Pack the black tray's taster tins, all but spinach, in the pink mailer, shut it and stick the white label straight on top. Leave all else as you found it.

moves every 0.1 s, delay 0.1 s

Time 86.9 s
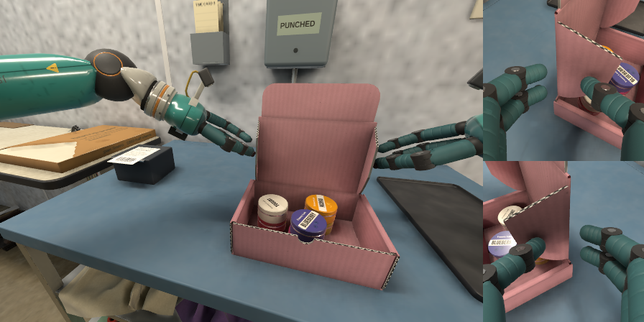C523 R558529323432550553561500579032t500474646i512524646m488524646e615445243 L500530338586551510512500401032t500525646i512476647m488476647e392506286 E516523

R493502507501481503500e485508522 L510500502500519496500
R489501507501486502500e486508520 L514498501500514497500
R486502506500493501500 L516500499500508499500
R484501506500497500500 L517501497t500501500
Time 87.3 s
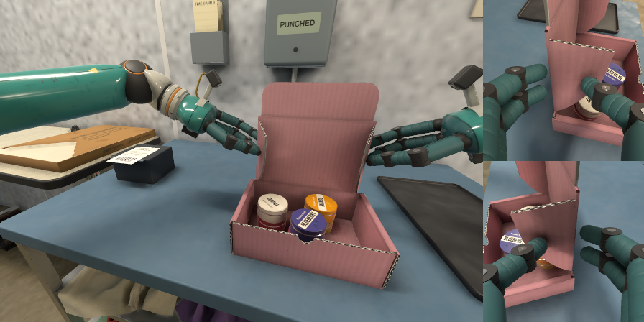C523 R553529326420547538543500590031t500475646i512524646m488524646e609448252 L506530338588547491490499401032t500526646i512476647m488476647e402509291 E516523

R485500506 L515499497
R491501504t500499500 L509500498
hold
Lt500499500
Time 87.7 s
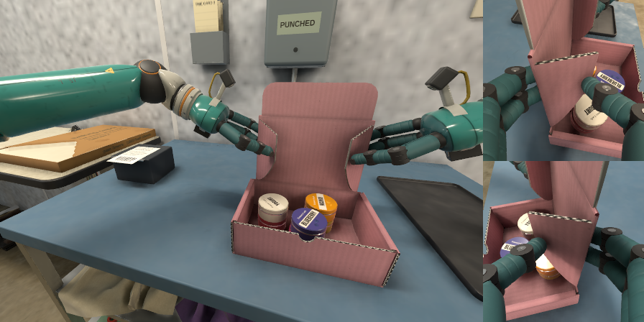C523 R550529327420547538543500590032t500474646i512524646m488524646e607448254 L509530337588547491490500400032t500526646i512476647m488476647e404509292 E516523

L500500500
Ri500496500m500496500 Lt500501500i500505500m500505500
R500500501 L500500501t500501500
R500500502i500496500m500496500 L501500502i500505500m500502500
R500500502i500495500m500501500 L501500502t500490497i500505498m500505498
R500500502 L501500502t500476492i500513495m500514495
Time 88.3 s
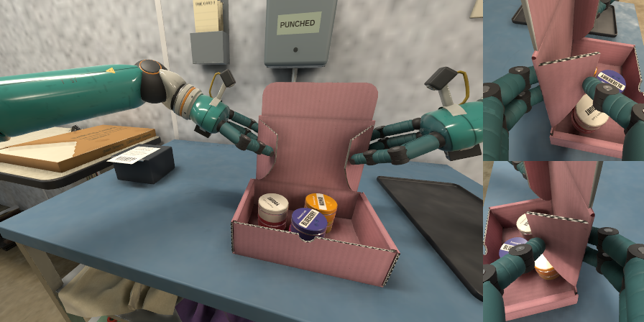C523 R550529328420547538543500590030t500473646i512520647m488521646e607448254 L510530338588547491490500400029t500526645i512480647m488479647e405509292 E516523

R500500502t500503499i500499500m500498500 L501500502t500466484i500522490m500523490
R500500502t500517494i500490496m500487496 L501500502i500523490m500523490
R501500503t500530487i500480491m500478492 L500500502t500481490i500522490m500522490
Rt500532484i500475488m500475489 L500500502t500487495i500517494m500517494
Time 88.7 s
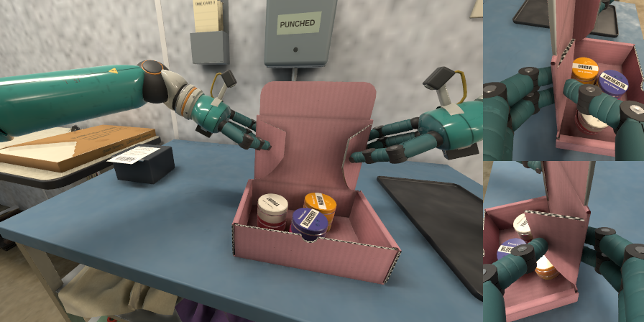C523 R550529329420547538543500590011t500485642i512513644m488515644e607448255 L510530338588547491490500400000t500507639i512491642m488490643e405509293 E516523

Rt500521489m500480491 Lt500492498i500511497m500512496
Rt500513495i500484494m500484494 Lt500490497i500511496
Rt500508498i500489496m500489496 Lt500490496i500510495
Rt500508498m500489496 Lt500487495i500513494m500514494
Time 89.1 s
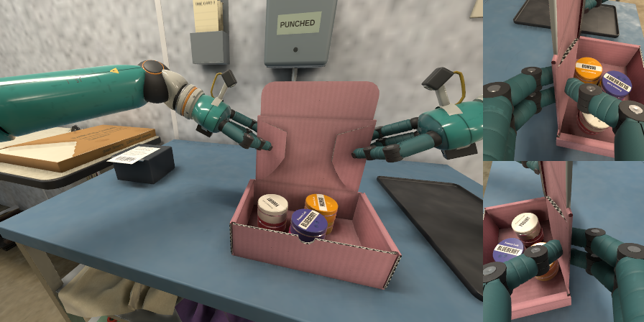C523 R550529329420547538543500590000t500491641i512507643m488509643e607449255 L510530339588547491490500400000t500509641i512491644m488491644e405509293 E516523

Rt500506498i500493497m500493497 Li500514494m500515494
R500499499t500502499i500498499m500498499
R500499498t500500499i500501500m500501500
R500500497t500498499i500502499m500502499 Lt500486494i500515493m500517492
R501500496t500497499i500503499m500503499
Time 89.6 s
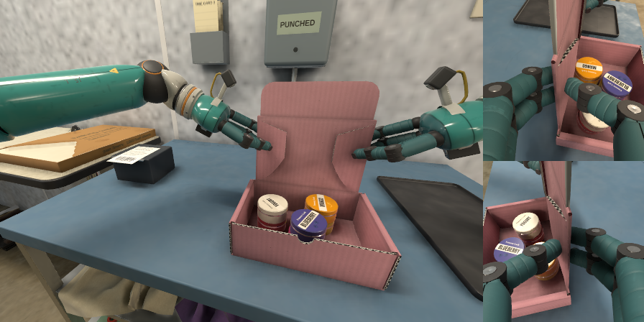C523 R551529328420547538543500590004t500489641i512510644m488511644e607448254 L510530339588547491490500400000t500508642i512492645m488491645e405509293 E516523

R502500495t500494501i500507500m500506500
R504499494t500484504i500515502m500514502 Lt500484492i500517492m500519491
R507499494t500480504i500518502m500516502 Lt500481490i500520490m500521489
R510500495500499500500t500479504i500513502m500513502 Lt500478487i500522488m500524487
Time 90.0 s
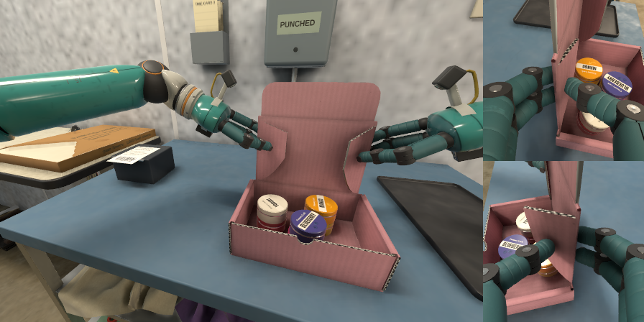C523 R552528326420547538543500590030t500476644i512523645m488523645e609448252 L510530339588547491490500400000t500508642i512492645m488491645e406509293 E516523

R513500495t500484502i500505501m500505501 Lt500477487
R515500495500499500500t500492502 Lt500480489i500520489m500521488
R516499494t500503500 Lt500478488i500522488m500523487
R515496495501499500500t500508500m500499500 Lt500478487i500522487
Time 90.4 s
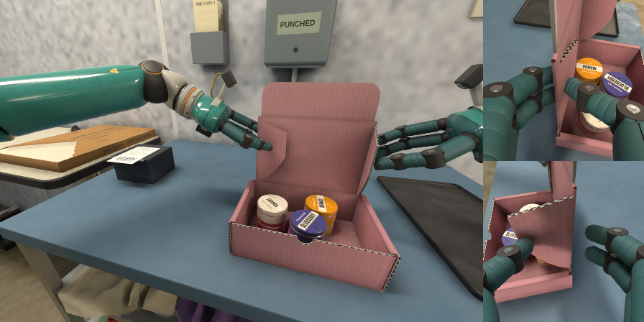C523 R559528323420547537542500591049t500462646i512528646m488529646e611447250 L510530339588547491490500400000t500508642i512492645m488491645e406509293 E516523

R510484501504499498500t500509499
R504470508508500496500 Lm500524486
R501459512511500495500
R502452513513500494500t500501500
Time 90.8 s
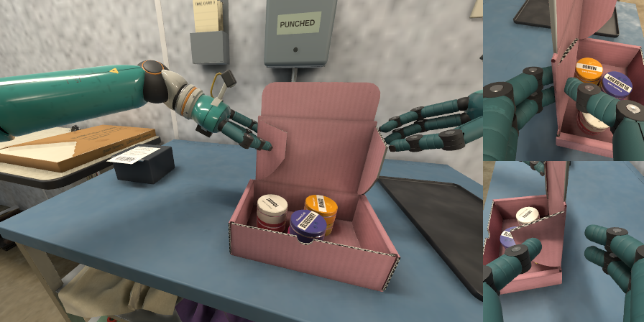C523 R562516326422547542541488590040t500471645i512528646m488528646e612441245 L510530339588547491490500400000t500508642i512492645m488491645e406509293 E516523

R503450513513500493500
R500451515514500493500
R491455517515500492500
R479463518515500491500
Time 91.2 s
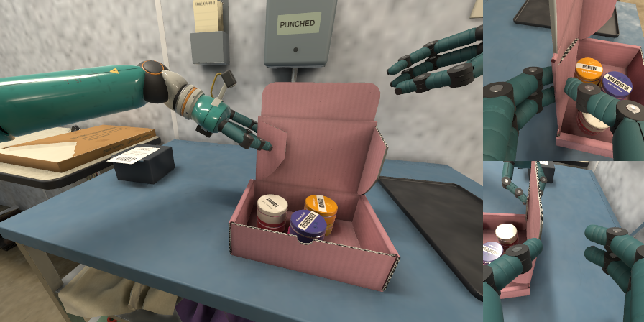C523 R561495333427545552538464585040t500471645i512528646m488528646e611430239 L510530339588547491490500400000t500508642i512492645m488491645e406509293 E516523

R465479519514500491500
R454493519513501491500
R450500518513501491500
R452501517512501491500
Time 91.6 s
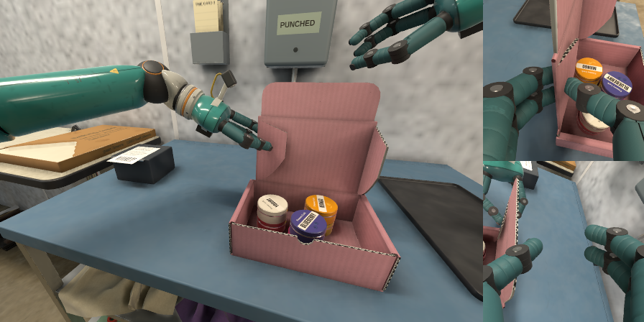C523 R543489341434543561532443575040t500471645i512528646m488528646e607430244 L510530339588547491490500400000t500508642i512492645m488491645e406509293 E516523

R456501515510501492500
R462501513509501494500 Lt500479488i500523487
R474501510507501496500
R484501506504500497500
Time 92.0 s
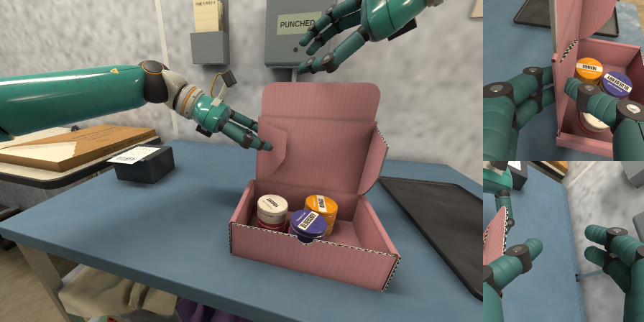C523 R527490347439541568527431567040t500471645i512528646m488528646e604438252 L510530339588547491490500400000t500508642i512492645m488491645e406509293 E516523

R493500502 Lt500479489
R498500500501500500500 Lt500485493i500518490m500520489
Lt500488495i500516492m500518491
hold
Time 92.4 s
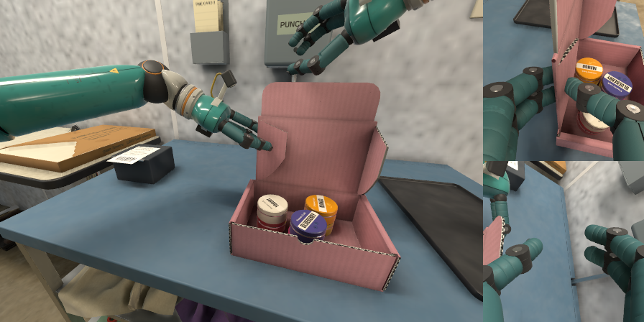C523 R525490348439541568526429565040t500471645i512528646m488528646e604439254 L510530339588547491490500400000t500509643i512492645m488491645e406509293 E516523

R500501500
R499506497500501500500
R498509495
R499508494500501500500
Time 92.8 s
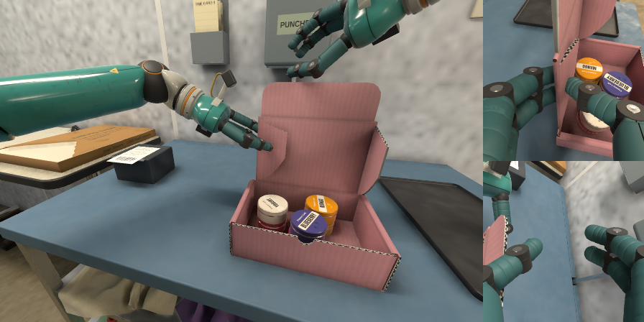C523 R524492347440541569527429565040t500471645i512528646m488528646e605442254 L510530339588547491490500400000t500509643i512492645m488491645e406509293 E516523

R498505493e507512498
R497504491e508512497
R498504490e507510496 Lt500486494i500517491m500518490
R498505490e507511496 Lt500483491i500519489m500521488
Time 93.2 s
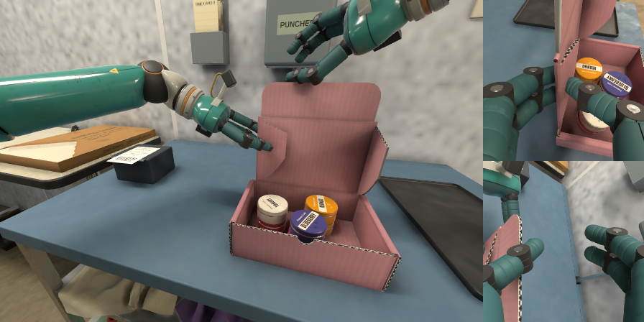C523 R523494343440540569527429565037t500474645i512528646m488528646e608447252 L510531339588547491490500400000t500509643i512493645m488491645e406510293 E516523

R497507488t500497501 Lt500479489i500521488m500523487
R496511485t500496501 Lt500477487i500522487m500524485
R495515483t500493501
R495520482498500499500t500489502e509524497
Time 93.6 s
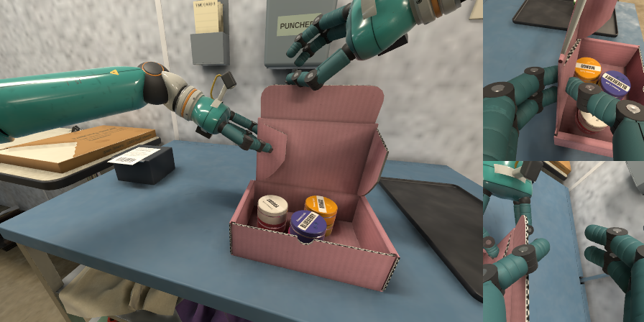C523 R521496336440540569527429565030t500481643i512528646m488528646e611452251 L510531339588547491490500401000t500509643i512494645m488491645e406510293 E516523

R496526484497500498500t500485503 Lm500525485
R497529489495501495500t500483504
R497525494494501494500t500485503 L500500500500500500500
R498516497496500495500 L500500500t500479488
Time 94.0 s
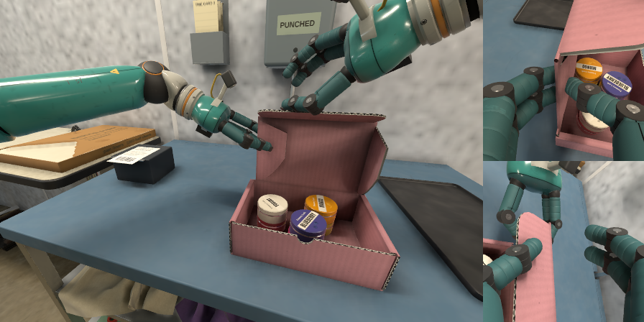C523 R520505331443548567524432570042t500469646i512528646m488528646e611455251 L510530339588547491490500401000t500509643i512493645m488492645e406509293 E516523

R499512498497500497500
Rt500494501
hold
Rt500495500
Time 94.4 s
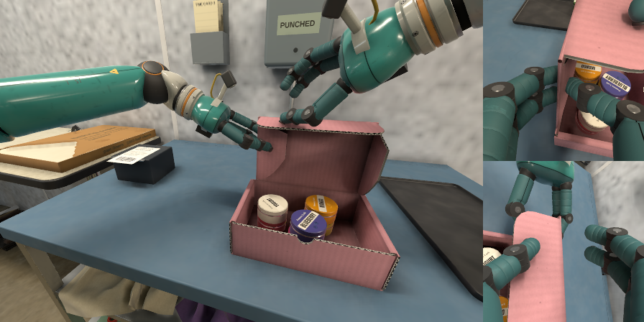C523 R519507331444551565522433571043t500468646i512528646m488528646e610455252 L510530339588547491490500401000t500509643i512493645m488492645e406510293 E516523

hold
Rt500496500 Lt500485493i500515492m500517491
R500503500499500499500t500497501 L500500501t500496498i500504498m500504498
R500504500 L499500500t500501500i500499500m500499500
Rt500497501 L498500499t500502500i500498500m500498500
Rt500497501 L496500498t500503500i500497500m500497500
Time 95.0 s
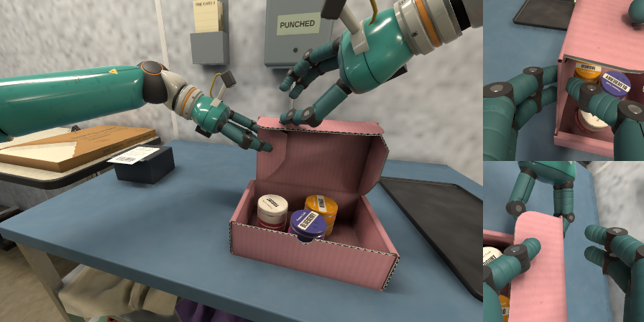C523 R519508331444552565522434572042t500469646i512528646m488528646e610454252 L509530338588547491490500400004t500511643i512491645m488489646e405510292 E516523

R501503500t500498500 L495500498t500506501i500493500m500494500
R500503499 L494500499t500517501i500482500m500484500
R500503499499501499500t500499500 L492500501t500520501i500479500m500482500
R500502499 L489500502t500520501i500487501m500487500
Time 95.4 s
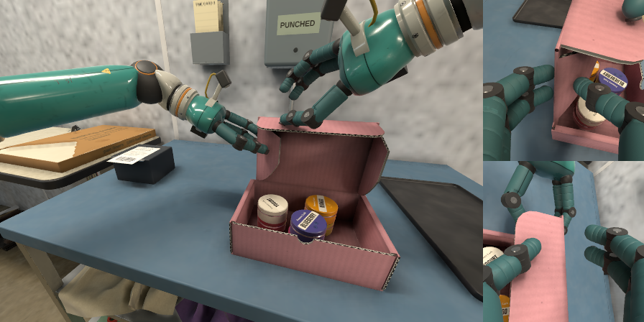C523 R519508330445553565522434572041t500470645i512528646m488528646e610454252 L507530338588547491490500400032t500526645i512476646m488476646e403509291 E516523

R501502499 L486500502t500514500m500496500
R501503498 L484501503t500502500i500501500
R500503498t500498501 L483500504t500494500i500501500
R500503498 L485501506498499500500
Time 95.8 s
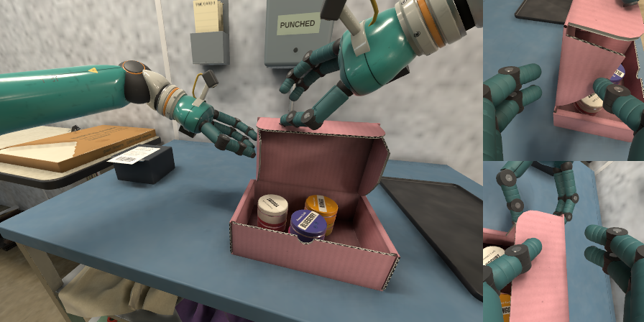C523 R519509329445553565522434572041t500470645i512528646m488528646e610455252 L500530339588547491490500400046t500535645i512472646m488471646e399509290 E516523

R500503497t500498501 L492505510492497502500t500494500
R499504496 L499508515485495504500
R499504495 L502510520479493506500
R499505495 L503512524476491507500
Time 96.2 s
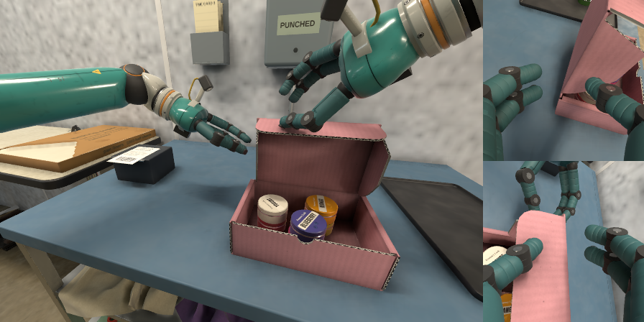C523 R518509327445553565522434572040t500471646i512528646m488528646e611456252 L498533345586549488498479402040t500529645i512472646m488472646e403507293 E516523

R499505495 L503513525475490508500
R499505495 L503513524475490508500
R499504494 L505513520475489508500
R498505494 L509513512476489508500
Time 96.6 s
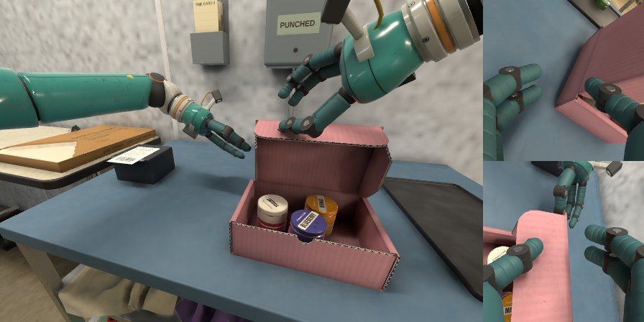C523 R518510324445553565522434572040t500471646i512528646m488528646e612458251 L499539355583553481517445418040t500529645i512472646m488472646e417503301 E516523

R498505493t500497500 L515512501477488509500
R498506492 L520511492477488511500
R498507491 L522510487477488511500
R498507492 L522511486478487511500
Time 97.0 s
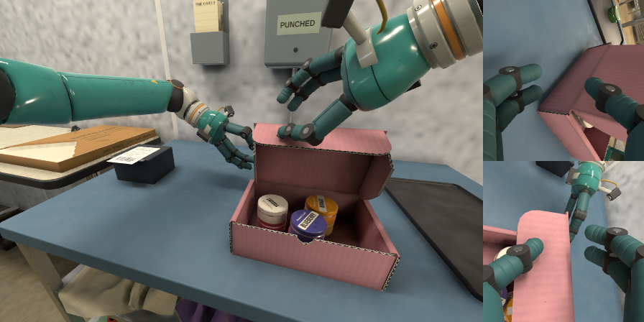C523 R517512321445553565522434572039t500472645i512528646m488528646e613461251 L507544353579557476539424448040t500529645i512472646m488472646e425502303 E516523

R498508492 L522511486478487511500
R498508492t500496501 L521510487478488510500
R498508492 L519509488480490509500
R497509491t500495501 L515508489485492507500
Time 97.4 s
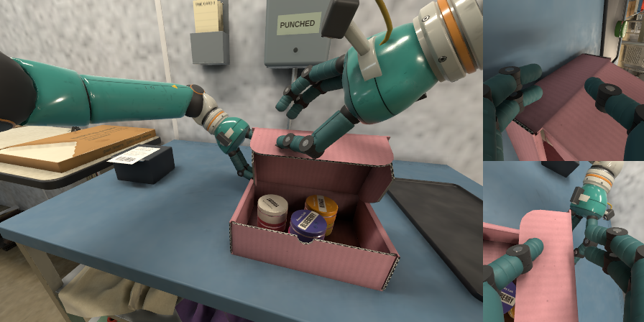C523 R516515318445553565522434572040t500471645i512528646m488528646e613464250 L516549347575560471557420482040t500529645i512472646m488472646e431502304 E516523

R497511490 L510504490491495504500
R497514490e502521497 L505502490496498502500
R496515490e502525497 L501501494
R497515490e502526496
